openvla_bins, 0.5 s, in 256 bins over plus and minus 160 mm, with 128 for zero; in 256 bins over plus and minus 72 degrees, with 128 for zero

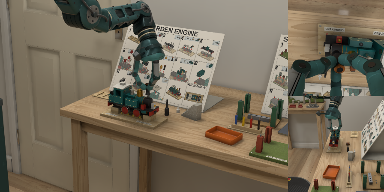R 15 -34 1605, -3 95 32, -55 -28 79, 7, tips 0 -8 151, 12 7 152, -13 7 152. Base. Camera 1433, 2 -94 -33

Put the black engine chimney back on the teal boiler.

129 134 129 130 132 128 0 128 128 128 128 128 128 128 128 128 128 128 128
